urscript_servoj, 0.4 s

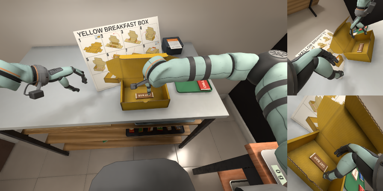R joints 80 43 -76 116 75 -100 118, 469 -48 976, 0 -1 -100, 100 8 0, 65, tips 13 2 104, 17 79 105, 4 79 105. L joints 129 85 -146 126 36 -1 78, 438 219 1038, 6 -28 -96, -81 55 -22, 28, tips 13 -19 105, 18 -60 105, 3 -60 105. Torso joints 285. Base. Camera 113 -3 1403, 58 -5 -81, -7 -100 1
servoj([1.3915, 0.7545, -1.3275, 2.0173, 1.3109, -1.7430, 2.0681]) # right
rq_move(50) # right
set_thumb([0.013, 0.002, 0.104]) # right
set_index([0.017, 0.079, 0.105]) # right
set_middle([0.004, 0.079, 0.105]) # right
servoj([2.2515, 1.4896, -2.5430, 2.1953, 0.6354, -0.0148, 1.3652]) # left
rq_move(167) # left
set_thumb([0.013, -0.019, 0.105]) # left
set_index([0.018, -0.060, 0.105]) # left
set_middle([0.003, -0.060, 0.105]) # left
set_torso([0.285])
set_base([0.000, 0.000, 0.0000])

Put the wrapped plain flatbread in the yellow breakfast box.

servoj([1.3219, 1.1055, -1.2315, 2.2981, 1.3499, -1.5036, 1.5511]) # right
rq_move(32) # right
set_thumb([0.013, -0.002, 0.104]) # right
set_index([0.017, 0.081, 0.105]) # right
set_middle([0.004, 0.082, 0.105]) # right
servoj([2.2505, 1.4891, -2.5422, 2.1946, 0.6355, -0.0150, 1.3653]) # left
rq_move(168) # left
set_thumb([0.012, -0.020, 0.104]) # left
set_middle([0.003, -0.060, 0.106]) # left
